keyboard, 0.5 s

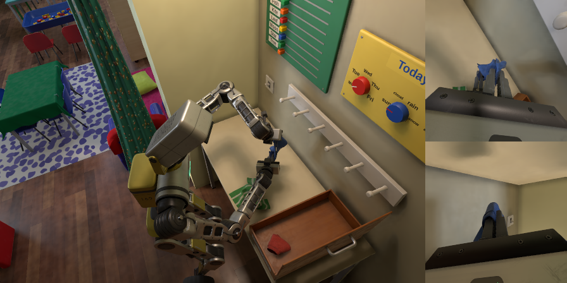R 174 1145 855, 33 27 90, -94 17 29, 4. L 180 970 839, 40 78 47, 89 -22 -40, 7. Base. Camera 1284, -9 75 65, 99 12 0

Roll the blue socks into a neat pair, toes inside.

R> r1 i17 e14 j47 x3 L> a23 f22 w19 k11 q1 l3 x3
